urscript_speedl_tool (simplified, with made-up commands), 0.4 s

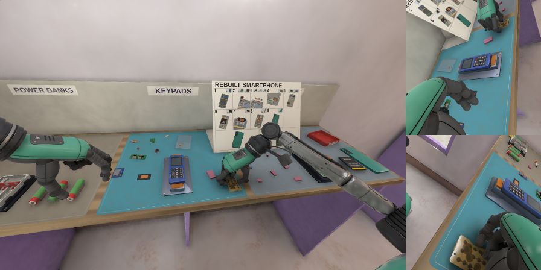R 124 419 330, 2 100 -8, -99 0 -17, 21, tips 16 21 106, 17 70 107, 6 44 72, -10 40 64, -21 39 58. L -243 284 212, 0 100 0, -71 0 -71, 60, tips 15 -9 124, 24 -84 125, 6 -84 125, -10 -40 66, -21 -39 60. Base. Camera 414, 3 55 83, 100 -6 0

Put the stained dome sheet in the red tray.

right: speedl(in_tool([0.001, 0.001, -0.024, 0.00, 0.00, 0.00]), a=5)
right: rq_move(213)
right: set_thumb([0.001, 0.007, -0.001])
right: set_index([0.000, -0.004, 0.001])
right: set_middle([0.000, 0.000, -0.007])
right: set_ring([0.000, 0.000, -0.008])
right: set_little([0.001, 0.003, -0.004])
left: speedl(in_tool([-0.001, 0.002, 0.000, 0.00, 0.00, 0.00]), a=5)
left: rq_move(96)
left: set_thumb([0.000, 0.000, 0.000])
left: set_index([0.000, 0.000, 0.000])
left: set_middle([0.000, 0.000, 0.000])
left: set_ring([0.000, 0.000, 0.000])
left: set_little([0.000, 0.000, 0.000])
set_base([0.000, 0.000, 0.000])
